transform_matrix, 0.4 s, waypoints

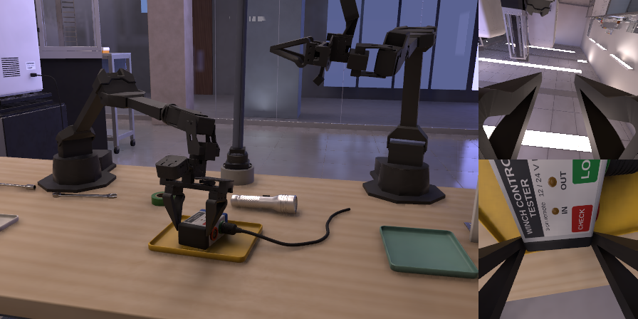R 472 -49 46, 23 -6 -97, 36 93 3, 66. L 391 111 392, -17 -98 12, 98 -18 -6, 36. Camera 1285 108 395, -97 -8 -25, -8 100 1
right matrix: -0.903 0.362 0.233 0.472 0.358 0.932 -0.062 -0.049 -0.240 0.027 -0.970 0.046; gripper: 0.066
left matrix: -0.075 0.983 -0.170 0.391 -0.106 -0.178 -0.978 0.111 -0.991 -0.055 0.118 0.392; gripper: 0.036

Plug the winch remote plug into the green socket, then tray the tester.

right matrix: -0.900 0.362 0.243 0.456 0.361 0.931 -0.048 -0.052 -0.244 0.045 -0.969 0.114
left matrix: -0.075 0.983 -0.171 0.391 -0.107 -0.178 -0.978 0.111 -0.992 -0.055 0.118 0.393
